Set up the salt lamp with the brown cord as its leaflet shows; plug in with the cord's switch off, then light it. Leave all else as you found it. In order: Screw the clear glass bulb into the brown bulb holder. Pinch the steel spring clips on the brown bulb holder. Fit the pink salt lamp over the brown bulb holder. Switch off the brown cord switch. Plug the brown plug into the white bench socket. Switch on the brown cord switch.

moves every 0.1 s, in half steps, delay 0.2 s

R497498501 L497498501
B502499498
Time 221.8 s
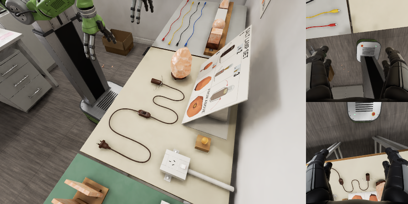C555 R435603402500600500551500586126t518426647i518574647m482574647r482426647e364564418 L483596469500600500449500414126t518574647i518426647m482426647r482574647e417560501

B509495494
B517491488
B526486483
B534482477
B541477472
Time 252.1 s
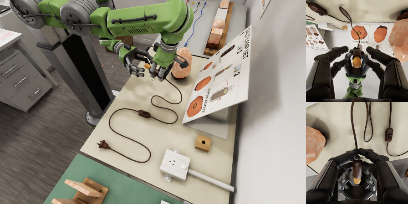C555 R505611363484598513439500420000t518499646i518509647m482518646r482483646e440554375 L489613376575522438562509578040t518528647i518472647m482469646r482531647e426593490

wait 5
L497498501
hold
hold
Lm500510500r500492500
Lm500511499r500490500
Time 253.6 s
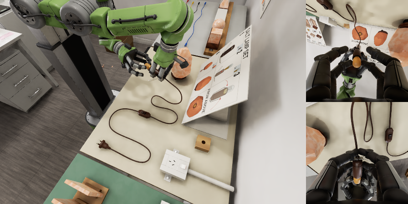C555 R505611363484598513439500420000t518499646i518509647m482518646r482483646e440554375 L488613375575522438559519578040t518528647i518472647m482483644r482517644e426594490

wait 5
L497498503
hold
hold
L501498504517504487500
L504498506535510469500
L506498508555518453500
L506498513572522440500
L508494513579524433500
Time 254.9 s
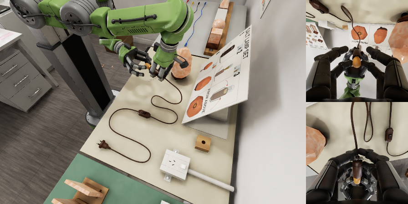C555 R505611363484598513439500420000t518499646i518509647m482518646r482483646e440554375 L489612376575523438563503577040t518528647i518472647m482484644r482516644e426593490

L509490511579524433500
L508488509579524433500
L506486506579524431500
L505484504581524432500
L504484501581524432500
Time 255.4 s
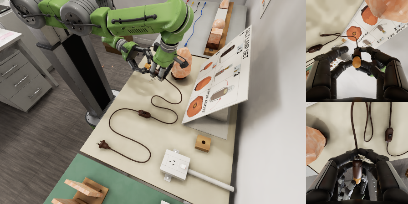C555 R505611363484598513439500421000t518499646i518509647m482518646r482483646e440554375 L492611378575523438553423535040t518528647i518472647m482484644r482516644e424592492

L501484498579524431500e501500496
L499484497579524431500e501502496
L497482495581524434500e502500492
L496484492581524434500
L494486492581524432500
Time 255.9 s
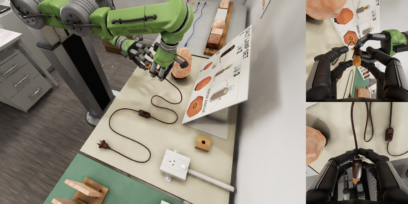C555 R505611364484598513439501421000t518499646i518509647m482517646r482482646e440554375 L493607378575522438494408461040t518528647i518472647m482485643r482515643e424592491

L492488491579524431500
L491490489579524431500
L489492488579524431500m500507497r500493497
L487494487579526433500m501504498r501495498
L487496487581526434500m501502499r501496498
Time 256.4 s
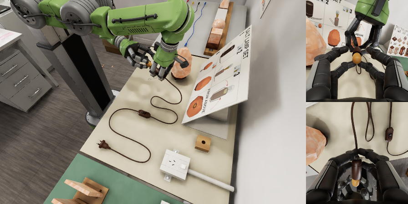C555 R505611363483598514439501421000t518498646i518509647m482516646r482481646e441554375 L492605376575523438442478421040t518528647i518472647m482491641r482508640e425590489

L487500489581524434500m500505497r500493496
L487504489579524431500
Rr500538479 L488506492579526431500
Rr500537480 L489508494579526433500
L490510497579524433500
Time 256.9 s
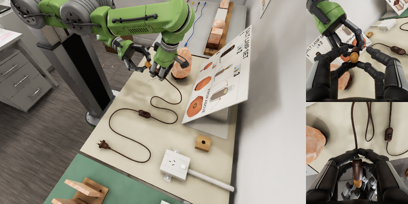C555 R505610363483598514440501420000t518498646i518509647m482518646r482483645e441553375 L489606372575523438442568455040t518528647i518472647m482493640r482505639e426588487

L492510499581524434500
L493510502581524432500
L495512503578524435500
R498500506498504499500 L497512503564520447500
Rm500457476 L499508502546516462500
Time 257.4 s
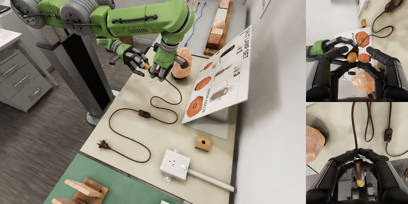C555 R505611363483598513441501420000t518498646i518509647m482521647r482486644e441554375 L488609372575522438495596529040t518528647i518472647m482494639r482506639e427586486

L498504499526508479500
L496502499
hold
L497500497500502500500
hold
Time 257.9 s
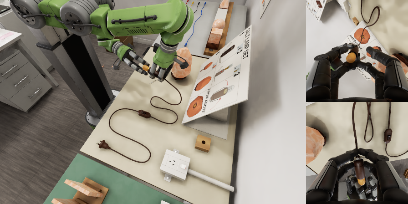C555 R504611363483598512441500419000t518499646i518509647m482522648r482487644e440554375 L488611373575522438526576560040t518528647i518472647m482496638r482507639e427584487

hold
L496502499
Lm500487506r500513505
Lm500486506r500514505
Lr500515505
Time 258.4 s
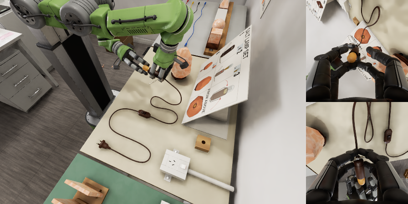C555 R505611363484598512441500419000t518499646i518509647m482522648r482487644e440554375 L488611373575522438527576559040t518528647i518472647m482496638r482507639e426584487

Rm500456475 Lm500486506r500515504
Lm500485505r500512502
R499496508 Lm500485505
Lm500485505
Lm500485504
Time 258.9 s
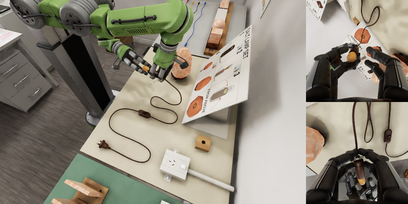C555 R505611362484598512441500419000t518499646i518509647m482522648r482487644e440554375 L488611373575522438527576559040t518528647i518472647m482489641r482529646e426584487

Lm500485504
Lm500485504
Lm500484503
Lm500490502
Lm500496500
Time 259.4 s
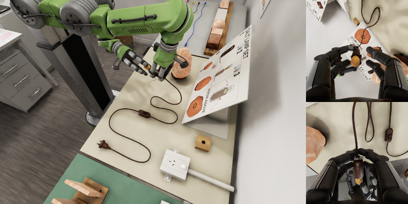C555 R505611363484598513440500420000t518499646i518509647m482520647r482485645e440554375 L488611373575522438527576559040t518529647i518472647m482474646r482531646e427584487

Lm500502499
L497498501497498501500
L493496496486486512500
L489490488466474527500
L491486489444472543500
L496486492425474555500
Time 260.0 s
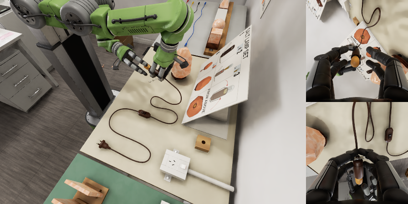C555 R505611363483598513439500421000t518499646i518509647m482520647r482485645e440554375 L487611372577522440522579557040t518529647i518472647m482468646r482531646e427584485

L499484497415474560500
L501482503412476562500
L503484505412476562500
L504484506412476562500
L506486508412474562500
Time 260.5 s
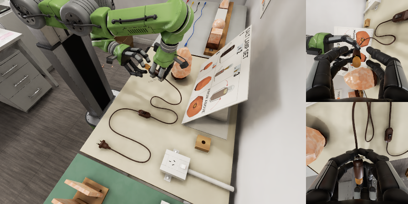C555 R505611363484598513439500421000t518499646i518509647m482520647r482485645e440554375 L487607371580523444468595493040t518529647i518472647m482468646r482531646e428587482

L509488511412474562500
L509492511412476562500
L508494513413476560500
L508498515413474560500
L508502515412474562500
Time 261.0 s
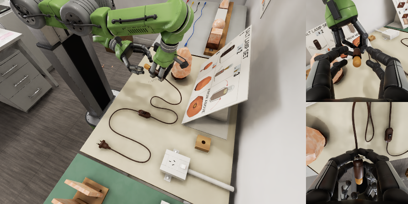C555 R505611363484598513439500421000t518499646i518509647m482520647r482485645e440554375 L489604373579523444439529426040t518529647i518472647m482468646r482531646e427589484

L508504515412476562500
L506506515412476562500
L503510511412474562500
L501512511414474562500
L499514508412476562500
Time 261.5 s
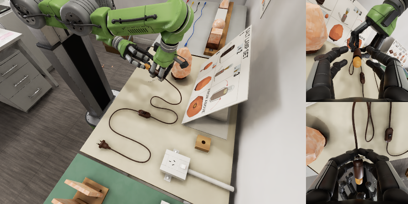C555 R505611363484598513439500421000t518499646i518509647m482520647r482485645e440554375 L491605376579522444469436430040t518529647i518472647m482468646r482531646e426591487

L496516505412476562500
L495514503412474562500
L493514502412474562500
L490514497412476562500
L489514494414476562500
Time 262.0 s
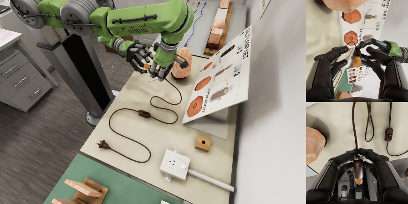C555 R505611363484598513439500421000t518499646i518509647m482520647r482485645e440554375 L491609378580522444528404501040t518529647i518472647m482468646r482531646e426592489

L490510492414476562500
L488508492415476560500
L490504492429480550500
L492502493448486538500
L495498496470492520500
